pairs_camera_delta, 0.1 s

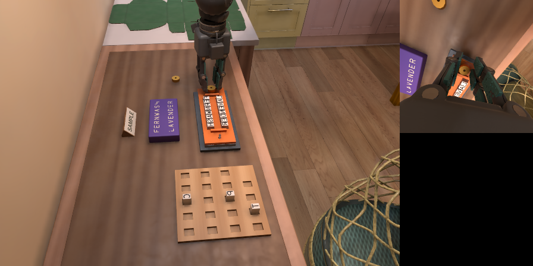R 29 -145 856, -1 72 70, 97 -17 19, 27. Camera 555, 1 -71 -70

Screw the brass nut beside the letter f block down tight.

position x=-6 y=+2 z=-2 rotation rx=+0.2 ry=-18.2 rz=-17.8
